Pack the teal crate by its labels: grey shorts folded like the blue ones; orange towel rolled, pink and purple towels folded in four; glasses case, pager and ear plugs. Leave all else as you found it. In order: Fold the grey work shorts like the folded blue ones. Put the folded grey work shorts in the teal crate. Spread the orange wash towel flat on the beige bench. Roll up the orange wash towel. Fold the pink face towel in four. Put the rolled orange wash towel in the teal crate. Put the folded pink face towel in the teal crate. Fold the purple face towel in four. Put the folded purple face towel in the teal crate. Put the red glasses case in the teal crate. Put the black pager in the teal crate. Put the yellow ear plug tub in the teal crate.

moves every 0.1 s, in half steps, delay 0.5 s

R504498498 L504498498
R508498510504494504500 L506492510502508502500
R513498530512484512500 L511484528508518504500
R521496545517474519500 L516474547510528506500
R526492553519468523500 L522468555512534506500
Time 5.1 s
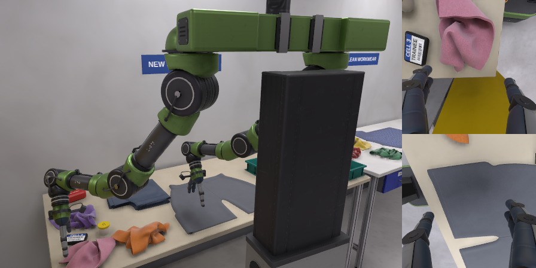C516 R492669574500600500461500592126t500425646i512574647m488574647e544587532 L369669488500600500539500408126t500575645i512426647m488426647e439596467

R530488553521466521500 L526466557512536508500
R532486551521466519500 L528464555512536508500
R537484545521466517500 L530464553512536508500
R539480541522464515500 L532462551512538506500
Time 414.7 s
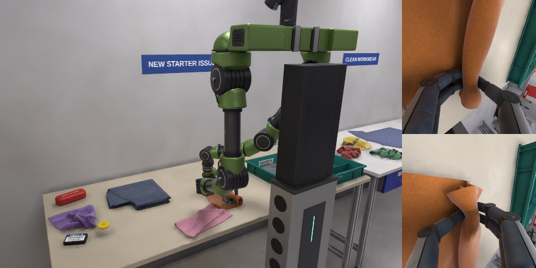C516 R526690649556576533565435538015t500486643i512518647m488518647e578604601 L543690609556576534565435539011t500515644i512486645m488487645e528615514

hold
R498500498498500504500 L498498498496500508500
R496500496494500510500 L496498498489500516500
R494500496492500514500t500503499i500494498m500494498 L496498496485500524500t500495498i500503499m500502499
R494498494491500516500t500496501i500500499m500500499 L496498494485500526500t500502500i500497501m500497501
R488494492489500520500t500488502i500507500m500508500 L490494490485500526500t500511501i500489501m500489501
R482492487487500522500t500492502i500504500m500504500 L480492487487500522500t500507501i500494501m500493501
R478492485487500522500t500489501i500508500m500508500 L476490485489500520500t500511501i500490501m500490501
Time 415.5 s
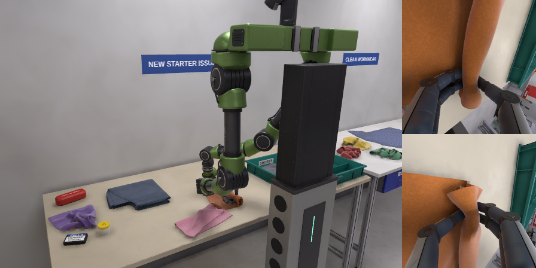C516 R526690649556576533566435538015t500486643i512518647m488518647e578604601 L543690609555576533566436539011t500515644i512486645m488487645e528615514

R478492485489500520500t500494500i500504500m500504500 L476492485489500518500t500505500i500496500m500495500
R480492485489500518500i500504500m500504500 L478492485491500516500t500505500i500495500m500495500
R480492487489500518500t500501500i500501500m500501500 L480492487491500516500t500501500i500498500m500498500
R482490487487500520500t500501500 L482492487489500520500i500499500
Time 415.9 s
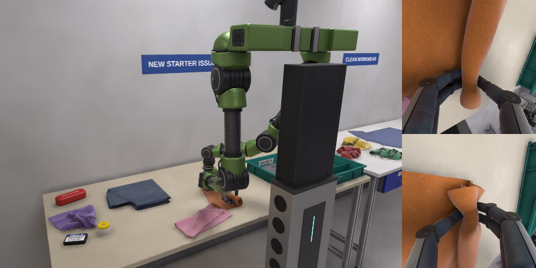C516 R525690648549582529571443542023t500480645i512521647m488520647e581606600 L541690608545585527574448544019t500519645i512482646m488483646e528615511

R482490489485500524500i500499500 L484490489485500524500t500499500i500501500m500501500
R484490489485500526500t500504499i500496499m500496499 L484490489483500527500t500496499i500503499m500503499
R486490490485500528500t500508497i500492498m500493498 L486490490483500529500t500498500i500502500m500502500
R488490490485500528500t500511497i500491498m500491498 L488490492483500529500t500496499i500502499m500502499
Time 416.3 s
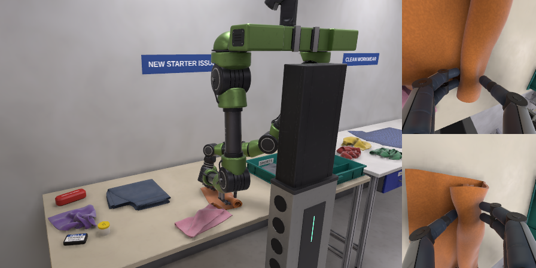C516 R521689646540589524577454545039t500471646i512527647m488527647e584607599 L537689606536591521578458546036t500528646i512474647m488474647e529614509

R492492492485500526500t500509498i500492499m500492499 L490492492483500527500t500499500i500501500m500501500
R492492494483500525500t500506499i500494499m500494499 L492492494485500528500t500497500i500502500m500502500
R492492496485500526500m500496500 L494494494485500528500t500499501
R492494494485500526500t500493503i500506502m500505502 L494492496485500528500t500498500
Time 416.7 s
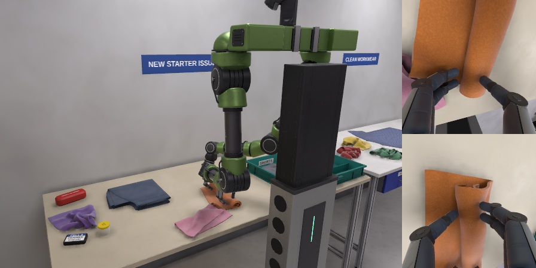C516 R517687644527595516582469548035t500474645i512525646m488525646e588609599 L533688603523597513583474549034t500526645i512475646m488475646e528614507

R494494492485500526500i500506502 L494492494483500527500t500501500
R492484492485500526500 L490484494483500527500t500501500
R490474492485500526500t500496501i500504501m500504501 L488474492485500526500t500502500i500498500m500499500
R492466494491500516500i500503500m500503500 L492466494492500514500
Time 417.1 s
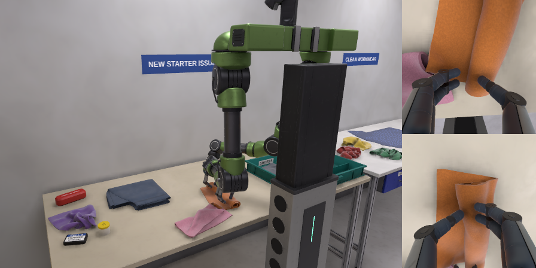C516 R515686642513599508585485550016t500484642i512516645m488517645e592610599 L531687602507600504586492551030t500524645i512477646m488476646e526614508

R496464496498500504500t500496500i500504500m500504500 L496462494500500500500t500503500i500497500m500497500
R498462498504500494500t500497500 L500462498506500490500
R500462498506500488500 L500464498508500488500
L500474498506500490500
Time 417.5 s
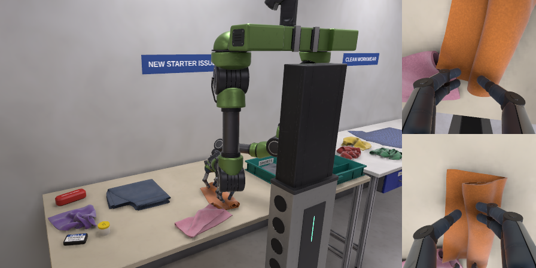C516 R513685641498600499586502551027t500477645i512521646m488522647e596611598 L529685601492600495586510550029t500524645i512477646m488477646e525615510

R500484500
hold
R502496500
hold
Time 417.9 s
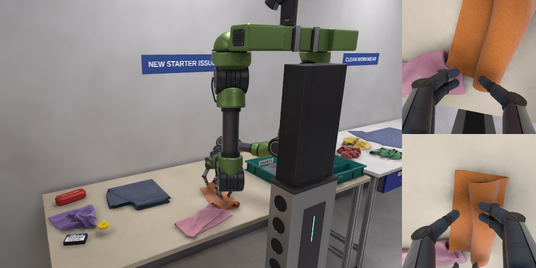C516 R512679641496600498586505551035t500473646i512525647m488525647e596611597 L529679601491599495586510550035t500527645i512475646m488475646e525614508

hold
hold
R504500502 B499502500
R506500504 B499504500
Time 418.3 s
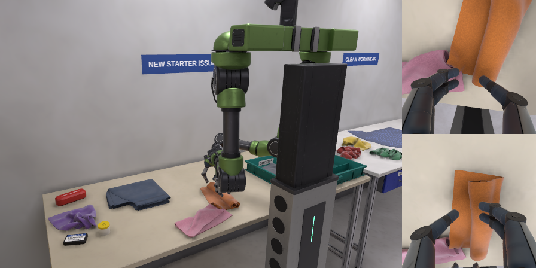C516 R512677641499600500586501551036t500473646i512526647m488526647e596611598 L529677600494600497586506551036t500527645i512474646m488474646e525614508

R508498508 B498505500
R510498510 B497506500
R514498514 B497508500
R517498519 B497510500
R519500523 B496511500
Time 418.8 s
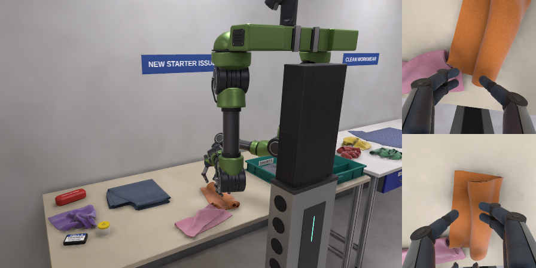C516 R512677641499600500586501551036t500473646i512526647m488526647e595611597 L528677600494600497586507551036t500527645i512474646m488474646e525614507

R521500525 B495512499
R523498527 B495513499
R525498529 B495514500
R525498529 B494514500
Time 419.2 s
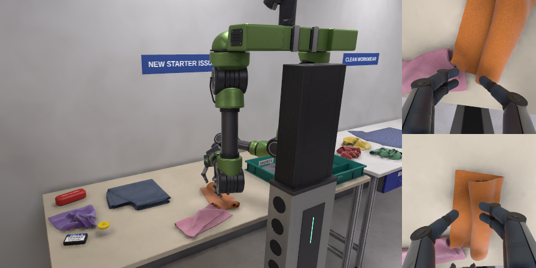C516 R512677640499600500586501551036t500473646i512526647m488526647e594611595 L527677598494600497586507551036t500527645i512474646m488474646e523614505

R525498531 B494515500
R527498531 B495515500
R527498531 B495515500
R527500533 B494515500
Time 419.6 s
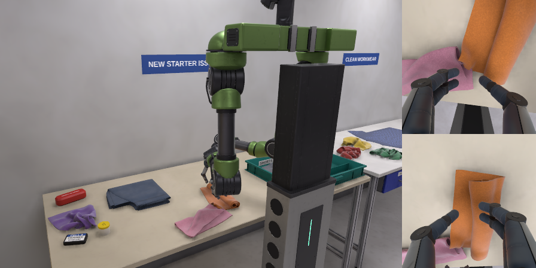C516 R511677640499600500586501551036t500473646i512526647m488526647e591611591 L523677593494600497586506550036t500527645i512474646m488474646e519614499

R527500531 B494514499
R527498529 B495513499
R525498527 B495513500
R523498527 B496512500
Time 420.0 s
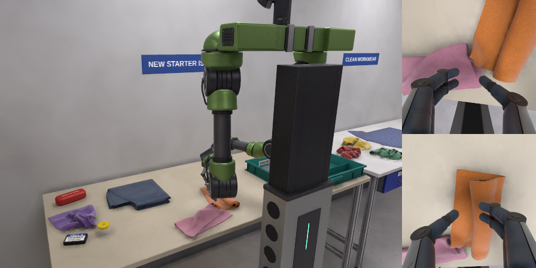C516 R511676640499600500586501551036t500473646i512526647m488526647e587611587 L518677587494600497586506550036t500527645i512474646m488474646e514614494

R519500525 B496510500
R517500523 B497509500
R517498519 B497508500
R514498514 B498506500
